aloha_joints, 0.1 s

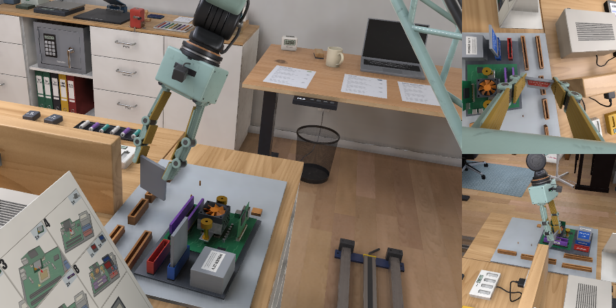R joints 50 44 98 34 47 29, 643 -512 170, 27 31 -91, 94 -27 19, 69. Torso joints 156. Base. Camera 290 388 682, 18 -87 -45, -97 -24 7
[0.869, 0.763, 1.718, 0.593, 0.817, 0.498, 0.39, 0.156, 0.000, 0.000, 0.000]

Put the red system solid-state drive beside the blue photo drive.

[0.829, 0.768, 1.686, 0.459, 0.891, 0.387, 0.34, 0.156, 0.000, 0.000, 0.000]
